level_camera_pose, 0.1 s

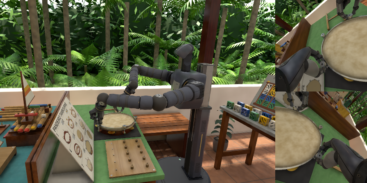R -119 512 1328, 1 100 0, -98 1 -19, 16, tips 15 31 124, 24 64 125, 6 62 124, -10 42 56, -22 42 51. L -229 511 1077, 0 100 0, 57 0 -82, 17, tips 16 -31 124, 23 -64 125, 6 -63 125, -10 -43 56, -22 -42 51. Base. Camera 581, 1 26 97, 100 -4 0
R470628582501600500402501481016t500500500i500500500m500500500r500500500l500500500 L443628519500600500557500418017t500500500i500500500m500500500r500500500l500500500 B500500500

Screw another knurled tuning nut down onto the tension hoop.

R470628582501600500403501523002t503514496i499492498m500495498r500499501 L443628519500600500556500417002t499490497i500504498m500504498l501501500
